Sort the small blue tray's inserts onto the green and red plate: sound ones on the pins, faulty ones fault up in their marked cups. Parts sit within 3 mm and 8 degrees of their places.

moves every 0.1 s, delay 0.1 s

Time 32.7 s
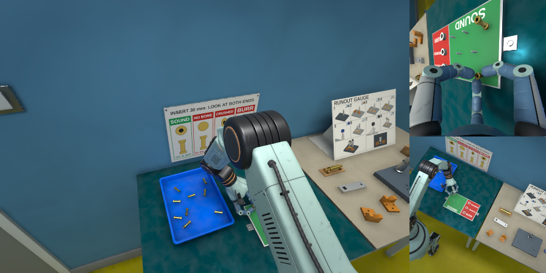C540 R550678358566570473435571527018t500484631i516507632m485507632e525565323

Rt500498502
Ri500501500
Rt500499501
Rm500501500
hold
R499494500
R497489501500500501500
R487488503500499503500
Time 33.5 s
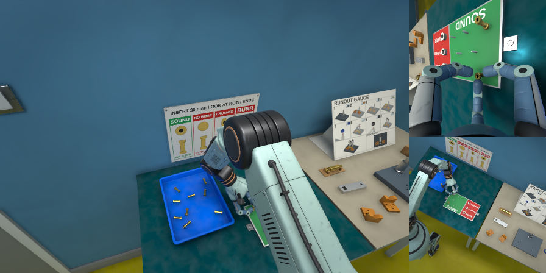C540 R550677358566570473435571527020t500482633i516509632m485509633e525564323

R475490505500498506500
R464492507501496510500
R456493509501495513500
R454494509501494515500
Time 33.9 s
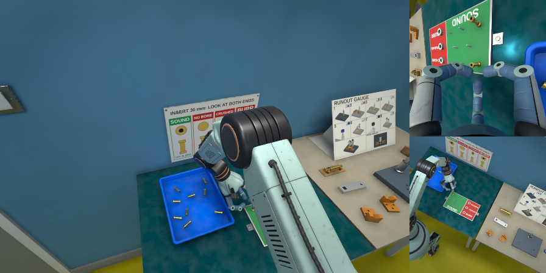C540 R537672361558578477426563524020t500482633i516509632m485509633e522559319

R453496510502494517500
R452497510503494517500
R451499510503493517500
R452501509503492517500
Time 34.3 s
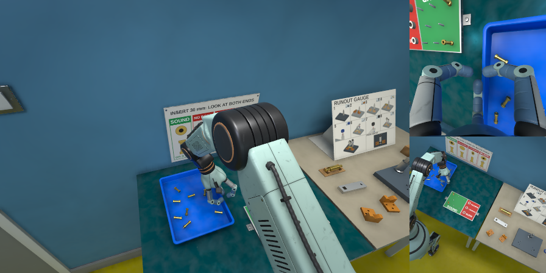C540 R518671365543589483413545519020t500482633i516509632m485509633e519557316

R453501509504492517500
R453502510504493517500
R452503510504493516500
R454504510504493515500
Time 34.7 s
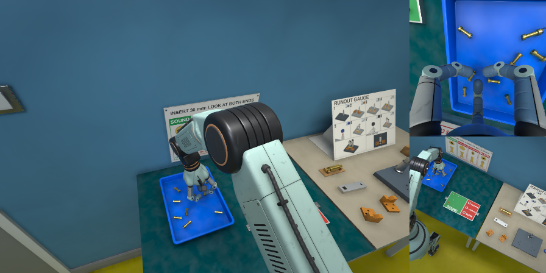C540 R494672370519598493402519509020t500482633i516509632m485509633e514557314

R459504508504494513500
R467504507504495510500
R475504505503497507500
R486502503
